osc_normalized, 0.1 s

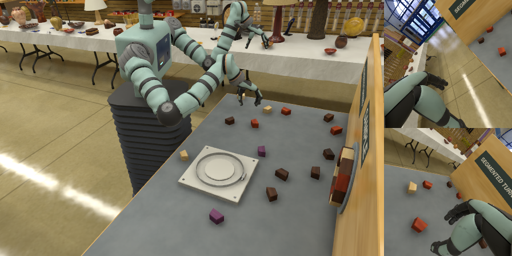R 512 -196 133, -1 0 -100, 98 19 -1, 46, tips 13 10 105, 18 69 106, 3 69 105. L 520 209 238, 0 0 -100, -100 0 0, 81, tips 13 10 103, 18 -89 104, 3 -90 105. Base. Camera 551 -1176 676, -24 79 -56, 97 24 -8

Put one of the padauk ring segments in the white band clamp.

[0.042, 0.044, -0.121, -0.001, 0.002, 0.040, -0.13, 0.000, 0.019, 0.000, 0.000, -0.016, 0.000, 0.000, -0.019, 0.000, 0.000, 0.000, 0.000, 0.000, 0.000, 0.000, -1.00, 0.000, 0.000, 0.000, 0.000, 0.000, 0.000, 0.000, 0.000, 0.000, 0.000, 0.000, 0.000]
